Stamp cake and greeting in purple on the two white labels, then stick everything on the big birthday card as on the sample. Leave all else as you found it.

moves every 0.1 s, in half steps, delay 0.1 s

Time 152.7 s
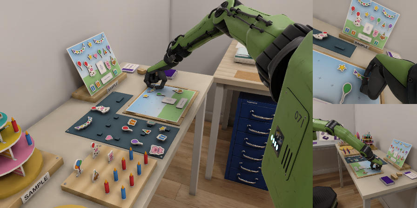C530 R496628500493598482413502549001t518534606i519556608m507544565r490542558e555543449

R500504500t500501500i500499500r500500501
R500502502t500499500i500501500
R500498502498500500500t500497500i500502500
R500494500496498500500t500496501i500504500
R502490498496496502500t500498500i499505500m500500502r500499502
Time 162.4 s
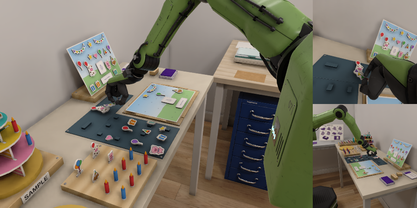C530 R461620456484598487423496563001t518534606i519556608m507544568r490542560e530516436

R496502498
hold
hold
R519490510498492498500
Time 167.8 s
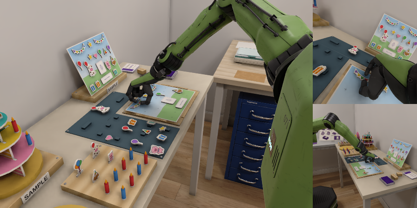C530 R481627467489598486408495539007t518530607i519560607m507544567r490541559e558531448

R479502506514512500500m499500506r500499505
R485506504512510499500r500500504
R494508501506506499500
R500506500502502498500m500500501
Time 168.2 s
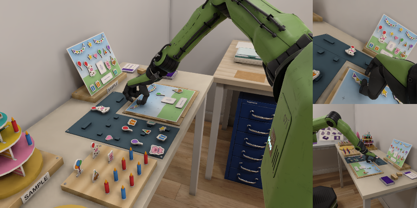C530 R478628468489599495411492545006t518532606i518562608m506543573r490540565e553528447

R500506500500500498500
hold
R500506500t500499501
R502508500
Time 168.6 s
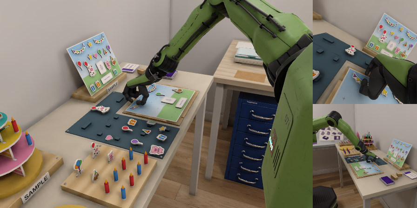C530 R478628468490599495411493546006t517532605i518562608m506543573r490540566e551528446

R502508500500500500500
R502508500t500499502
R502510502500502498500
Rt500498503
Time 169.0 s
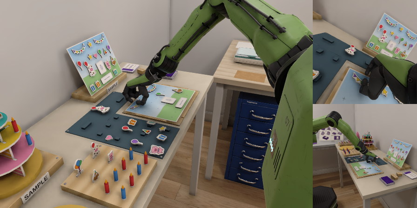C530 R477628468490599495411493546005t517533604i518562608m506543573r490540566e551528446

R504508498
Rt500497505
hold
R504506498t500496505
R504498498t501495506e506490503
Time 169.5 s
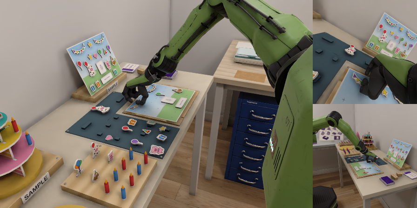C530 R477628468490599496412493546005t517534604i518562608m506543573r490540566e550528446

R506482499e508476503
R506468499e508466503
R504458498t500499500e506460503
R502466498t500502497e504470500
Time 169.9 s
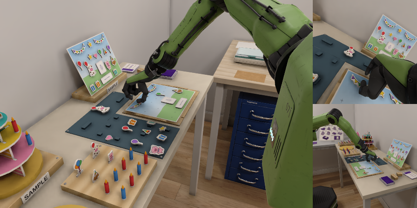C530 R478624469491599495412494546009t518529610i518562608m506543573r490540566e550523446

R500484498m500500501
hold
hold
hold
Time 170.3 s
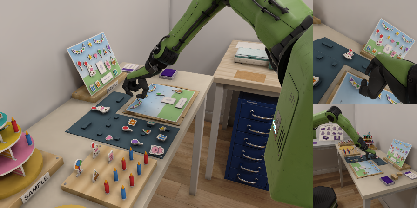C530 R478621468490599495412494546007t518531607i518562608m506543574r490540566e550520446

hold
R501496490500490498500t499495499i499506500
R504494478498478498500t499492501i499508500
R510494465498470498500t499493501
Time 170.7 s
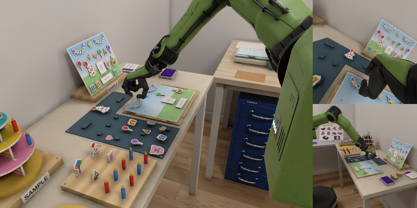C530 R478620467491599495409494542011t518529606i517566608m506543574r490540566e551520446

R513496455500466498500t500496500
R515496451500462498500t500499499
R515498453498460500500
R517500454498460500500
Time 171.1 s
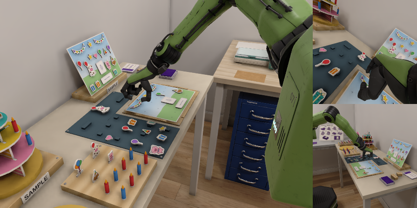C530 R481619458495600493402496517019t517523607i517570608m506543574r490540566e556520447

R517502452498462500500
R517500452498462500500
R519500452498462500500
R519500454498462502500
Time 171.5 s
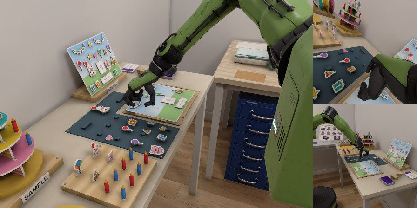C530 R484620448497599491401496489019t517523607i517570608m506543574r490540566e559521448

R519500454498460502500
R519500454498460502500
R519500454498462502500
R521500452498462502500
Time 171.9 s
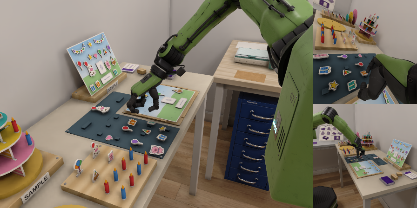C530 R489620438498599489408494461019t517523607i517570608m506543574r490540566e560521448

R523500454498462502500
R525502455498462502500
R527502455498460504500
R527504455500460504500
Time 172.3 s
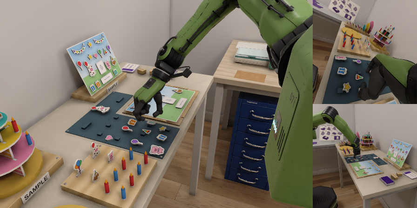C530 R494620428500599488423492437019t517523607i517570608m506543574r490540566e559521448

R527504455500462502500
R527504457498464502500
R527504459498464504500
R524504466498470502500
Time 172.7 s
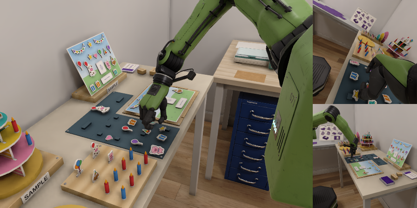C530 R499621419501599487443490418019t517523607i517570608m506543574r490540566e555519447

R517502476498478502500
R510502487
hold
R500500500500500500500
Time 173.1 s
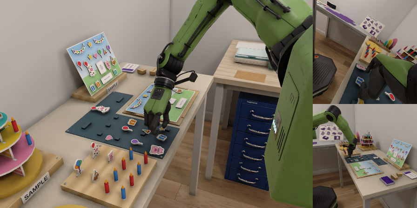C530 R502621414501599486455489412019t517524607i517570608m506543574r490540566e552519446

hold
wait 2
R506502497498500496500
R511508495497500494500
R511514495500502496500
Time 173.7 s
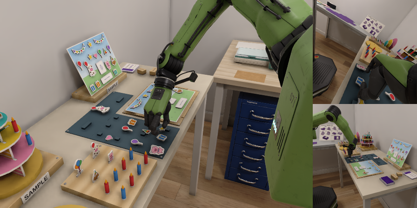C530 R503622414502599486455489412019t517523607i517570608m506543574r490540566e552519446

R506518497506504499500
R504520496510504501500
R502520498510502503500
R500514500508502503500
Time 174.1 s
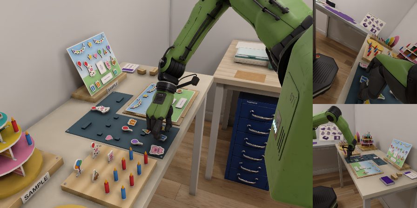C530 R505625413504599489453492412019t517523607i517570608m506543574r490540566e551520446

R498510500506502503500
R500506498504502500500
R500504498
R500502500502500500500
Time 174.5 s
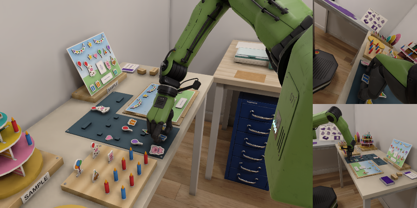C530 R505628413502600494452495413019t517523607i517570608m506543574r490540566e551520446

hold
hold
hold
Rt500505500i500495500
hold
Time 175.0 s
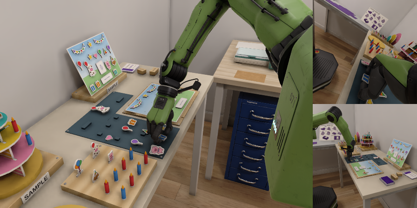C530 R505628414502600494452496413018t517524607i517570608m506543574r490540566e550520446

Ri500495500
Ri500495500
Rt500501500i500495500
Rt500502500i500495500
